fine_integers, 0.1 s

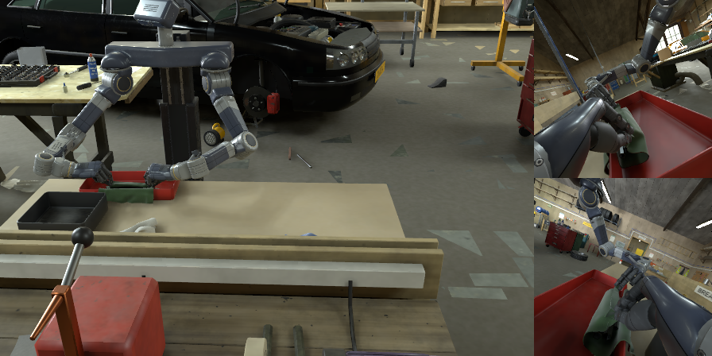R 461 -163 893, -30 50 -81, 0 85 53, 0, tips 16 40 125, 22 49 125, 6 47 126, -10 43 56, -22 42 51. L 440 -6 878, -31 -50 -81, 0 85 -53, 0, tips 15 -39 125, 26 -47 125, 6 -50 126, -10 -43 55, -22 -42 51. Base. Camera 2220 527 1744, -90 -5 -43, -5 100 -1
46111,-16340,89328,1247,-27322,-7816,0,1561,3990,12514,2233,4927,12530,644,4696,12576,-1012,4257,5613,-2179,4150,5118,43955,-647,87828,-1242,-27282,7813,0,1493,-3924,12525,2628,-4712,12470,626,-4958,12629,-975,-4340,5546,-2170,-4158,5118,0,0,0

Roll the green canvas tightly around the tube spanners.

46149,-16315,89209,1253,-27321,-7819,0,1872,7127,11004,1950,3487,11893,411,3309,11715,-1066,4211,5657,-2141,4149,5120,43984,-617,87770,-1300,-27267,7798,0,1888,-7081,11040,1986,-3527,11960,445,-3385,11724,-988,-4370,5520,-2135,-4156,5124,-11,1,1
